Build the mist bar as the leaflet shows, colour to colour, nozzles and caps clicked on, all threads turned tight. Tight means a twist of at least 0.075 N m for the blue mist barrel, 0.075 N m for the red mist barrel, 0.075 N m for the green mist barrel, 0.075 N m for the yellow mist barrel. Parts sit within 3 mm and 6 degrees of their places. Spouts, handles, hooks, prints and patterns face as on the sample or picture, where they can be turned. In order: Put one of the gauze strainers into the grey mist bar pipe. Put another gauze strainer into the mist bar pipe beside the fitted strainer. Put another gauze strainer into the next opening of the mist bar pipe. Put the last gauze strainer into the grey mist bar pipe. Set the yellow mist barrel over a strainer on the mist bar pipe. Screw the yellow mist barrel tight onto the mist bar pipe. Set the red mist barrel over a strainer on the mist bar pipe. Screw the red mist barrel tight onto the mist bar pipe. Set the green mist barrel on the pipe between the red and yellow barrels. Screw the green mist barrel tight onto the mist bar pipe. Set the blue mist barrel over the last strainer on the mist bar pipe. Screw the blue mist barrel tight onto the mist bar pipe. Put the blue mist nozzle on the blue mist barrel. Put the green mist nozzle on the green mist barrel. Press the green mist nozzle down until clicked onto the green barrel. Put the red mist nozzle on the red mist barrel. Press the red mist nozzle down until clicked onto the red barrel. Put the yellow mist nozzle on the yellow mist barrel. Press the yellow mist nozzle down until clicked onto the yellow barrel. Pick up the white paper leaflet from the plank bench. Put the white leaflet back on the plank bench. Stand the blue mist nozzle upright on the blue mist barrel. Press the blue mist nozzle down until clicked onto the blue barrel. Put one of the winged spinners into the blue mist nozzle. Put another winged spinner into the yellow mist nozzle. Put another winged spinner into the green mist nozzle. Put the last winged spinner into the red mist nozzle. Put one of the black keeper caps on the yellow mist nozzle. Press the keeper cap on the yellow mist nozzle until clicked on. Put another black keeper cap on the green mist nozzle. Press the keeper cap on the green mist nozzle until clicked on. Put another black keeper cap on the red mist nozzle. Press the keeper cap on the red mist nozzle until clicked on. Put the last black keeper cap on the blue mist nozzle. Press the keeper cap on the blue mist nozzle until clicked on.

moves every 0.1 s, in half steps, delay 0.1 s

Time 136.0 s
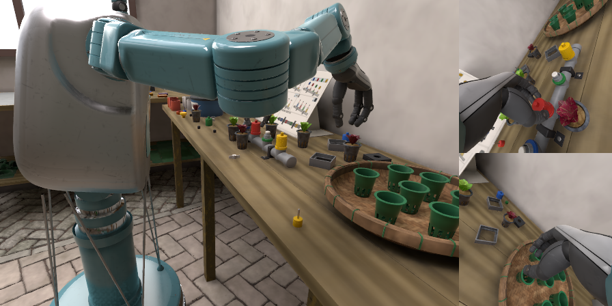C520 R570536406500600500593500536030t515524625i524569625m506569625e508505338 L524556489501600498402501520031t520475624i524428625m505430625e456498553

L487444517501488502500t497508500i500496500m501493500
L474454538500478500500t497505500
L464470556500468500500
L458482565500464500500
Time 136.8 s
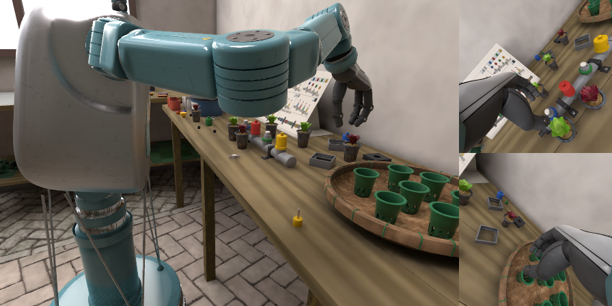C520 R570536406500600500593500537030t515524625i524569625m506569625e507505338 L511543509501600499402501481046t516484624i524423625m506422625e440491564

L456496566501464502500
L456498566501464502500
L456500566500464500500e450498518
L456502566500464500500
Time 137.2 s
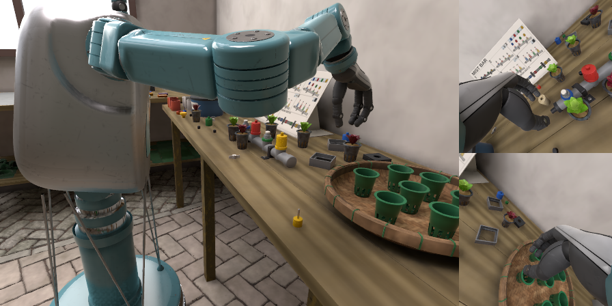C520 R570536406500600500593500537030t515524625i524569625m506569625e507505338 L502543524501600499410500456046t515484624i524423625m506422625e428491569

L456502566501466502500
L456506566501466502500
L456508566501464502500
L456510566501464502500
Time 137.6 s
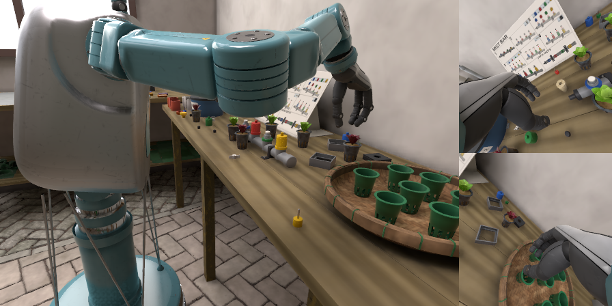C520 R570536406500600500593500537030t515524625i524569625m506569625e508505338 L492543538501600499425500434046t515484624i524423625m506422625e417493572

L458512565501464502500
L458514565501464502500
L458516565501466502500
L457522563501466502500
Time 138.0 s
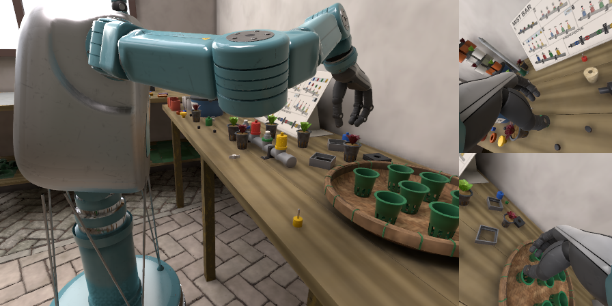C520 R570536406500600500593500537030t515524625i524569625m506569625e507505338 L484546550500600499443500418046t515484624i524423625m506422625e410495573

L461526558500466500500
L476526537500478500500e478502500
L491524513
L500516500
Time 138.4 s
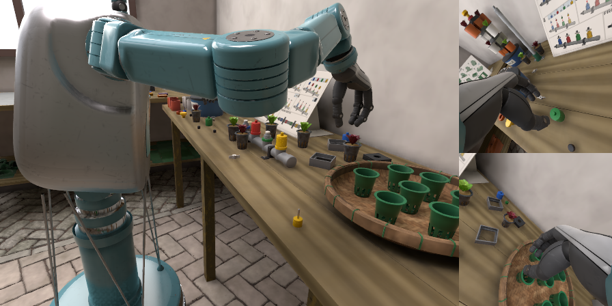C520 R570536406500600500593500537030t515524625i524569625m506569625e507505338 L476551562500600499463499407046t515484624i524423625m506422625e402497573

hold
hold
hold
hold
hold
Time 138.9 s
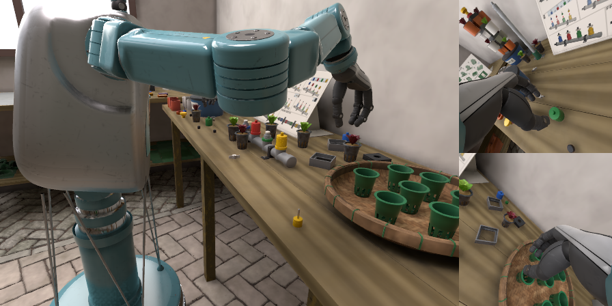C520 R570536406500600500593500537030t515524625i524569625m506569625e507505338 L476553562500600500462500407046t515484624i524423625m506422625e402497573

L503498501
hold
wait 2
L499528498
L498556497503500501500
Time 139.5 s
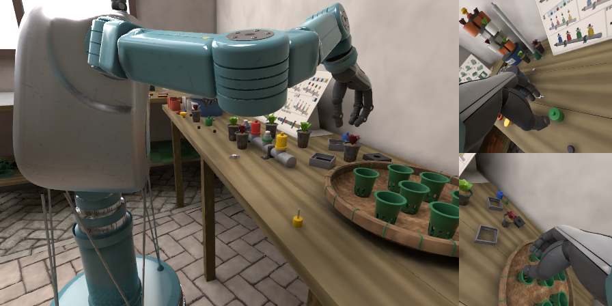C520 R570536406500600500593500537030t515524625i524569625m506569625e507505338 L477553562500600500462500407046t515484624i524423625m506422625e402498573

L499570498
L500570500500500500500
L498556501
L498538501
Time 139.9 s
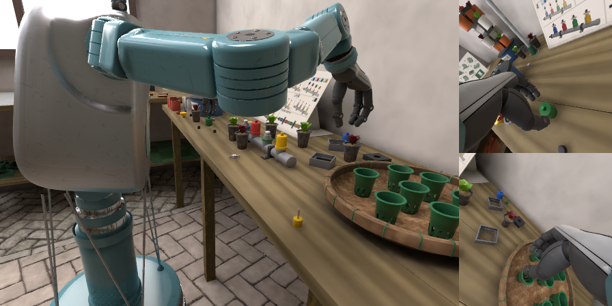C520 R570536406500600500593500537030t515524625i524569625m506569625e507505338 L476566562500600501462500407046t515484624i524423625m506422625e405501573

L500524500
L500514500
L500508500
L500502500
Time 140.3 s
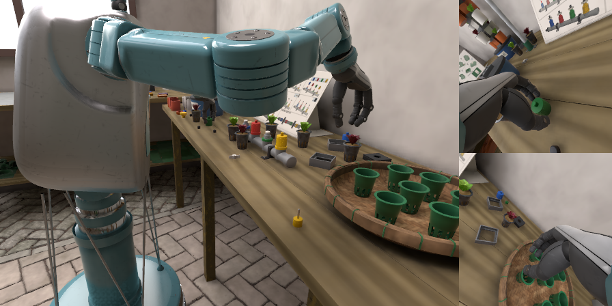C520 R570536406500600500593500537030t515524625i524569625m506569625e507505338 L476572562500600500462500407046t515484624i524423625m506422625e406503573

hold
hold
L500500500t500495500i500505500m500505500
L500502500t500489500i500511500m500511500
Lt500489500i500511500m500512500
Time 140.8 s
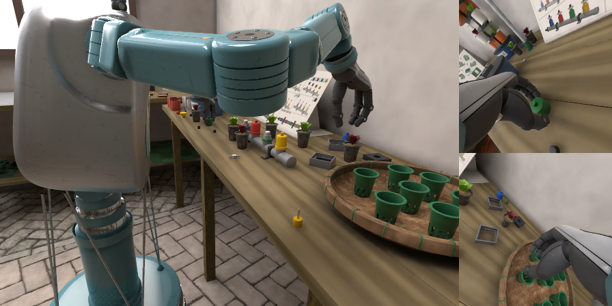C520 R570536406500600500593500537030t515524625i524569625m506569625e507505338 L476573562500600500462500407036t515479624i524428625m506428625e406503573

Lt500498500i500501500m500501500
Lt500493499i499502500m500501499
Lt501487497i499504499m500504498
Lt501485496i499507498m500507498
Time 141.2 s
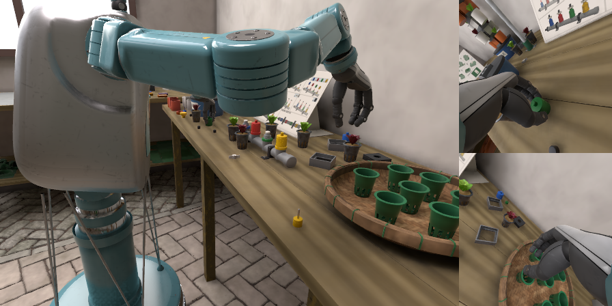C520 R570536406500600500593500537030t515524625i524569625m506569625e507505338 L476573562500600500462500407027t515473624i523432625m506431625e406503573

L500496500i499508498m500508498
L500482500i499508498
L502466496500502500500
L514452474500512500500t501487497e508480502
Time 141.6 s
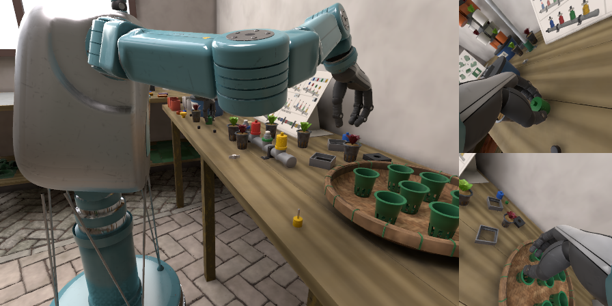C520 R570536406500600500593500537030t515524625i524569625m506569625e507505338 L476570562500600500462500407025t515473624i524432625m507432625e405503573

L528442454500520500500
L541442434500524500500
L548446422500524500500
L550450418500524500500
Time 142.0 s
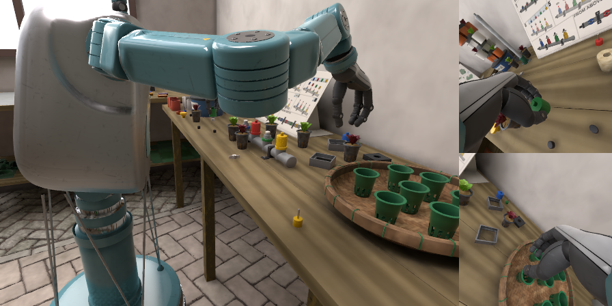C520 R570536406500600500593500536030t515524625i524569625m506569625e508505338 L484557548500600501447500415025t515473624i524433625m507432625e414498573

L552454415500524500500e582472483
L553460412500524500500e587468476
L553462412500524500500
L554464414498524501500
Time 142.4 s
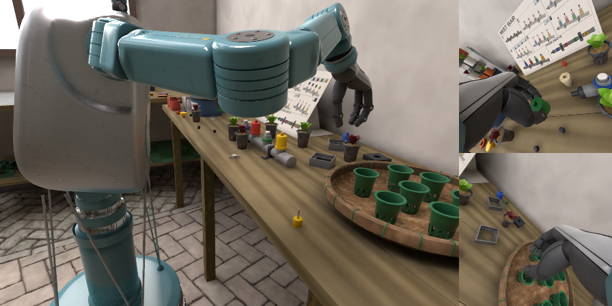C520 R570536406500600500593500536030t515524625i524569625m506569625e508505338 L496548530500600501433501426025t515473624i524433625m507432625e433492568

L554468414498524501500
L555470411500524500500
L554474409499524498500e572478449
L555478408499524498500e569480444
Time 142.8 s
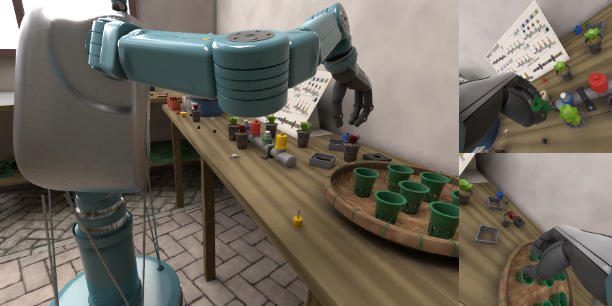C520 R570536406500600500593500536030t515524625i524569625m506569625e508505338 L507541510500600501421500439025t515473624i524433625m507432625e450488558

L556480410500524500500e565486442
L555484408500524500500e562490437
L555490408499526498500e555494437
L555496408499526498500e551500435
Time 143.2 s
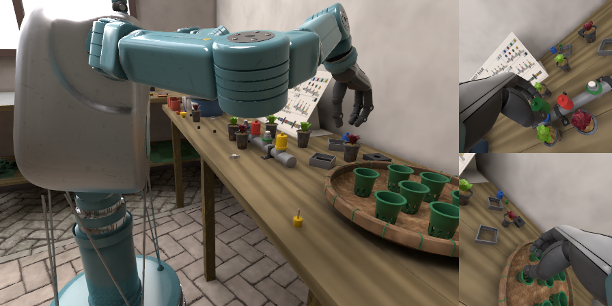C520 R570536406500600500593500537030t515524625i524569625m506569625e508505338 L519538490499600501411500455025t515473624i524433625m507432625e463486544

L555504408499524498500e549506431
L555512408499524498500e545512429
L552520415499522498500e538516433
L532526449499514498500
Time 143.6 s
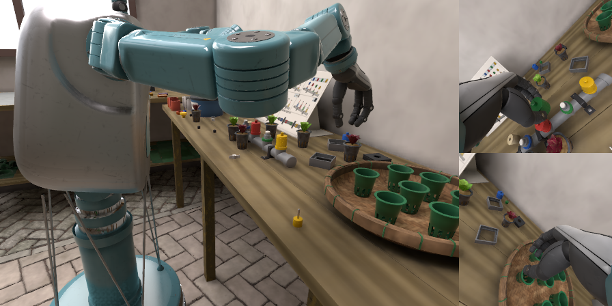C520 R570536406500600500593500536030t515524625i524569625m506569625e508506339 L531540470500600501404500471025t515473624i524433625m507432625e473488528

L511526484
L501516502
hold
hold
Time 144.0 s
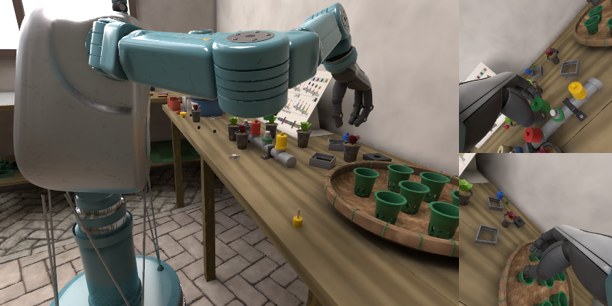C520 R570536406500600500593500537030t515524625i524569625m506569625e508506338 L532544468500600501404500473025t515473624i524433625m507432625e474490527

hold
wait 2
L500526500
L501550502499500498500
L501554502
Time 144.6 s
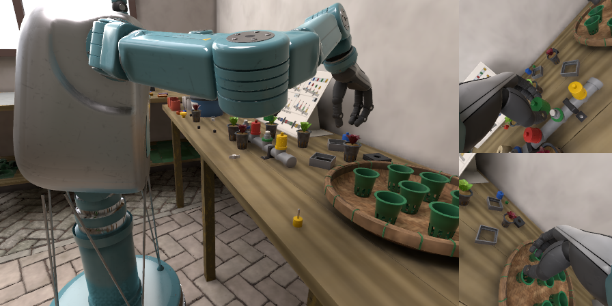C520 R570536406500600500593500537030t515524625i524569625m506569625e508506338 L532547468500600500404501473025t515473624i524433625m507432625e474493527

L498544501
L497534499
L500526500e501508497
L500520500
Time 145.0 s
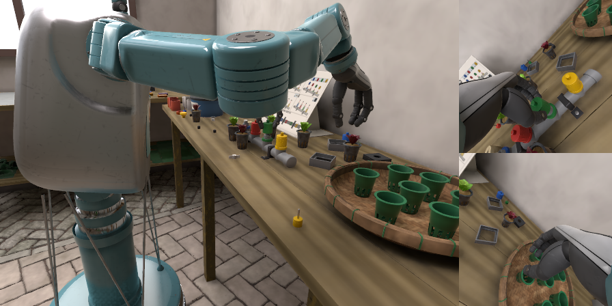C520 R570536406500600500593500537030t515524625i524569625m506569625e508505338 L532556468501600500404501473025t515473624i524433625m507432625e475497527

L500516500502504499500
L500510500500528500500
L498506501501552502500
L498506501501568502500e479498544
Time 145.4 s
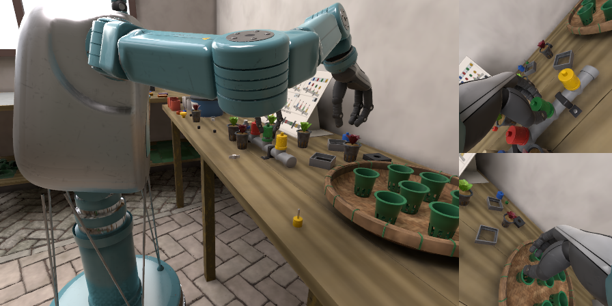C520 R570536406500600500593500537030t515524625i524569625m506569625e508505338 L532558468501600500401501487025t515473624i524433625m507432625e473498531

L500506500500568500500
L500506500500544500500
L500506500500518500500
hold
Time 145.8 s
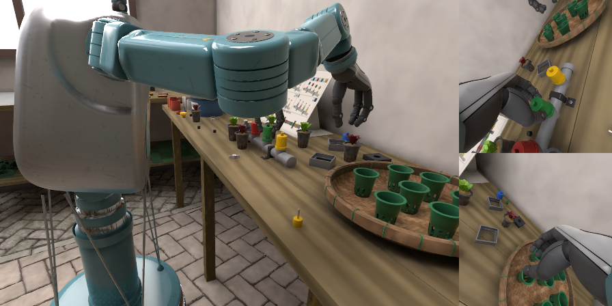C520 R570536406500600500593500537030t515524625i524569625m506569625e508506338 L532558469502600500403502524025t515473624i524433625m507432625e470498536

hold
L500500500
hold
hold
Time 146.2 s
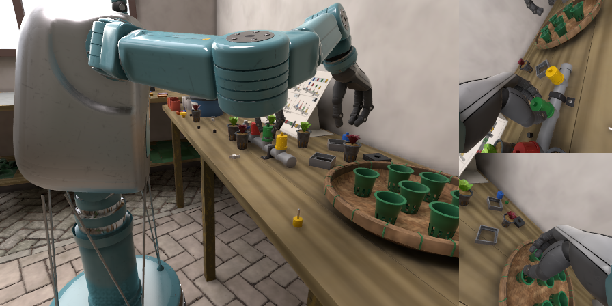C520 R570536406500600500593500537030t515524625i524569625m506569625e508506338 L533558469502600500403501525025t515473624i524433625m507432625e470498536

hold
Lt501488497i500506499m499506498
L500504500t501495499i500502499m500503499
L500506500t500501500i499500500m501500500
Lt500501500i499499500m501499500
Lt500502500i500498500m500498500
Lt500502500i500498500m500498500
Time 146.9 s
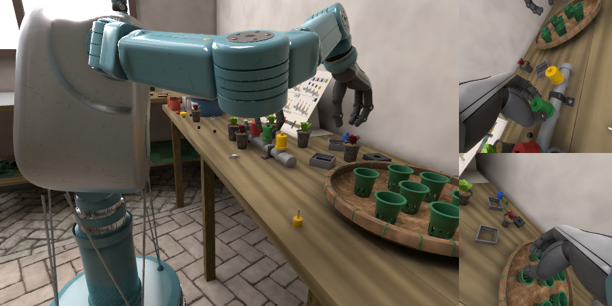C520 R570536406500600500593500537030t515524625i524569625m506569625e508506338 L533559469502600500403501525029t515475624i523431625m507431625e470498536

Lt500505500i500495500m500495500
Lt500505500
hold
hold
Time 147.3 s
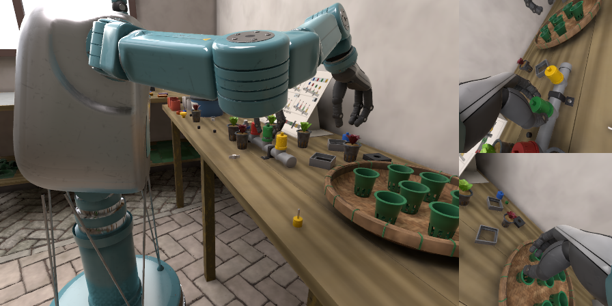C520 R570536406500600500593500537030t515524625i524569625m506569625e508506338 L532559469502600500403501525037t515479624i523427625m507427625e470498536

Lt500501500i500499500
L502496499
L504492500
L508488497
L509488499
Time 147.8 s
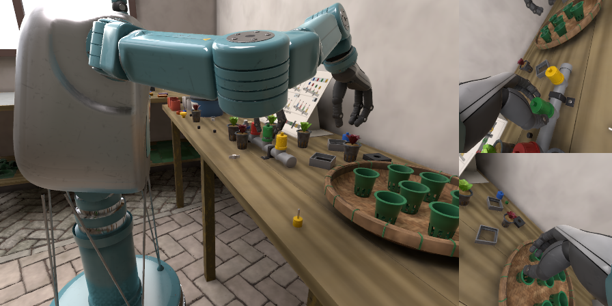C520 R570536406500600500593500537030t515524625i524569625m506569625e508506338 L533558468502600500403501525040t515481624i523425625m507426625e470497536

L520492513500492500500
L535498530500482500500
L547500522500478500500t500499500
L550500497500476500500t501497500
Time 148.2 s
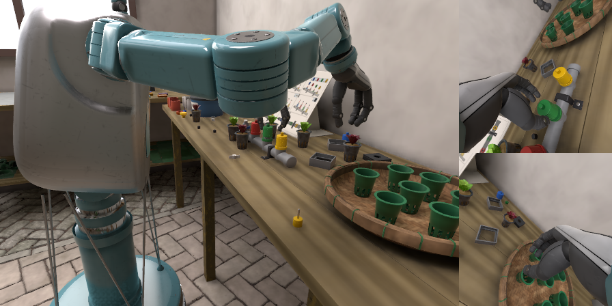C520 R570536406500600500593500537030t515524625i524569625m506569625e508506339 L539556472501600500401501517043t514484624i523425625m507426625e471498534

L536502470500476500500t502497500
L512502452499476498500t503497500e523496447
L478502455500478500500t505500501
L454504472500478500500t504504501
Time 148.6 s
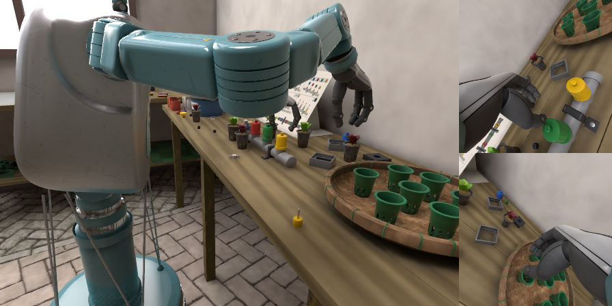C520 R570536406500600500593500536030t515524625i524569625m506569625e508506338 L544556466501600500400501500036t514476624i523425625m507426625e476497524

L448504504500476500500t501506501
L455504533500476500500t499506500
L480502551500476500500t498504500
L506502558500478500500t497502500
